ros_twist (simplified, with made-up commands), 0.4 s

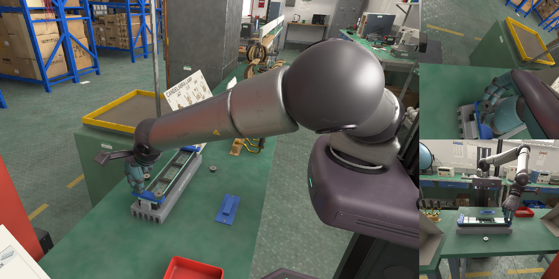R 592 129 916, -1 1 -100, 78 -63 -1, 17, tips 15 29 124, 24 61 125, 6 61 125, -10 43 56, -22 42 51. Base. Camera 258 587 1376, 24 -84 -49, -95 -30 4

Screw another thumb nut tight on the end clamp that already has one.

twist: {linear: {x: 0.000, y: 0.001, z: 0.000}, angular: {x: -0.01, y: -0.01, z: -1.92}}
gripper: {position: 0.002}
thumb: {thumb_x: 0.003, thumb_y: 0.011, thumb_z: -0.004}
index: {index_x: 0.000, index_y: -0.003, index_z: 0.000}
middle: {middle_x: -0.001, middle_y: -0.009, middle_z: -0.004}
ring: {ring_x: 0.000, ring_y: 0.000, ring_z: 0.000}
little: {little_x: 0.000, little_y: 0.000, little_z: 0.000}
cmd_vel: {linear: {x: 0.000, y: 0.000}, angular: {z: 0.000}}
